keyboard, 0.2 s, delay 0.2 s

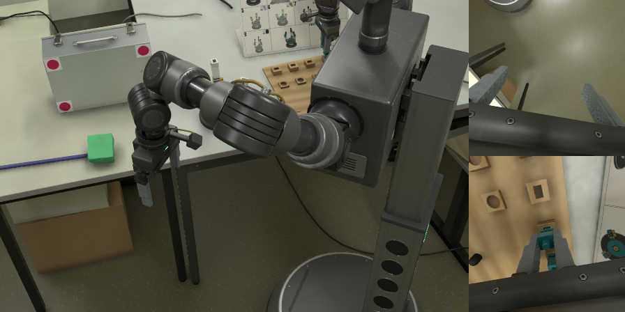R 288 1413 1937, 0 100 0, -30 0 95, 20. L -187 1011 922, 0 100 0, -42 0 -91, 110. Base. Camera 1494, -2 71 70, 100 3 0

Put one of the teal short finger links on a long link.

R> a26 r22 s20 e9 x19
